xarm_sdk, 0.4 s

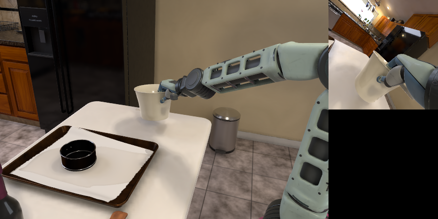R 375 -604 152, 10 -46 -88, 16 -87 48, 0, tips 14 34 104, 16 46 105, 4 42 105, -10 45 101, -23 51 92. Camera 809 227 554, -43 -80 -43, -89 46 3
arm.set_servo_cartesian([374.5, -604.0, 152.3, 151.6, -0.8, 10.9])
arm.set_gripper_position(0)
arm.move_thumb(13.8, 34.1, 104.1)
arm.move_index(15.6, 45.6, 104.8)
arm.move_middle(3.7, 41.8, 105.4)
arm.move_ring(-9.8, 45.0, 101.1)
arm.move_little(-23.1, 51.1, 92.0)

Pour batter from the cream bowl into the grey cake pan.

arm.set_servo_cartesian([386.1, -597.4, 160.3, 151.6, -1.0, 9.3])
arm.move_thumb(14.8, 64.1, 87.1)
arm.move_index(16.7, 28.3, 96.5)
arm.move_middle(4.1, 33.3, 100.8)
arm.move_ring(-9.6, 43.3, 100.3)
arm.move_little(-23.1, 49.0, 91.0)
